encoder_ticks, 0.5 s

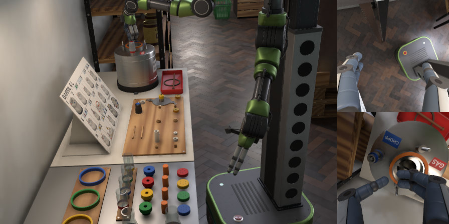R joints 27 14 86 -31 -68 -133, 529 -516 247, 3 -6 -100, -33 94 -7, 15, tips 0 -17 129, 12 16 131, -12 16 131. L joints 58 -5 64 15 -107 -8, 240 339 12, 21 -27 -94, -52 -84 12, 126, tips 0 75 145, 12 -74 147, -12 -74 147. Torso joints 817. Base. Camera 670 1498 868, -14 -87 -47, -98 19 -6
2358,2204,3029,1699,1275,534,15,0,-17,129,12,16,131,-12,16,131,2709,1994,2773,2218,831,1958,126,0,75,145,12,-74,147,-12,-74,147,817,0,0,2048

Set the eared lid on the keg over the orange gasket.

2346,2190,3159,1767,1159,434,15,0,-16,129,12,15,131,-12,15,131,2708,1994,2773,2219,831,1959,126,0,75,145,12,-74,147,-12,-74,147,817,0,0,2048
